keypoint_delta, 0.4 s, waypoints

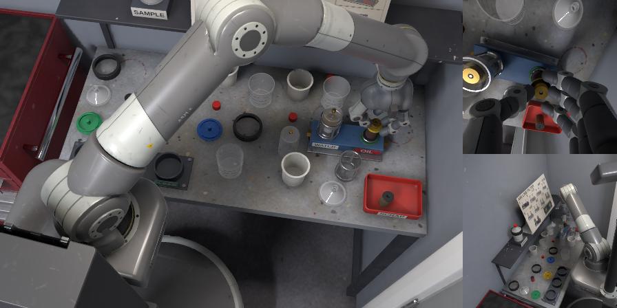R 344 1072 623, 7 100 0, 99 -7 8, 20, tips 0 -20 175, 30 12 176, 0 23 179, -30 13 176. Base. Camera 1199, -1 90 45, 100 1 0

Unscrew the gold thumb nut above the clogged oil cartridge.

R503500491519499493469501527t500507497i500500500m500489497r500500500 B500500500
